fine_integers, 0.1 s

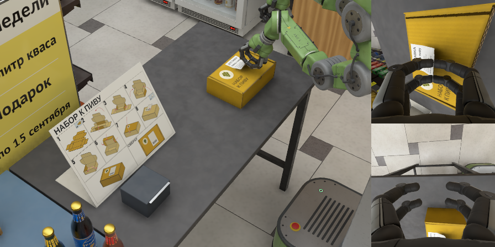R 586 -274 129, 9 0 -100, -100 0 -9, 46, tips 18 -31 130, 18 31 131, -18 31 131, -18 -31 131. L 538 5 110, 43 0 -90, -90 -1 -43, 0, tips 18 6 130, 18 -5 130, -18 -6 130, -18 6 130. Base. Camera -211 1406 1298, 43 -57 -70, -80 -61 0
58614,-27356,12931,-21757,21823,-988,4623,1841,-3122,13037,1842,3101,13082,-1842,3141,13099,-1842,-3074,13065,53787,527,11030,-19808,19646,-4483,0,1786,611,12950,1842,-546,12971,-1842,-599,13023,-1842,589,12989,0,0,0

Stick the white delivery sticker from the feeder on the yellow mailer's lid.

58627,-27348,12921,-21760,21826,-981,4619,1841,-3139,13036,1842,3085,13080,-1842,3170,13095,-1842,-3013,13032,53473,545,9594,-20578,20420,-3244,0,1802,-399,12242,1942,1241,11670,-1742,1402,11432,-1742,-1310,11675,-3,-2,-1
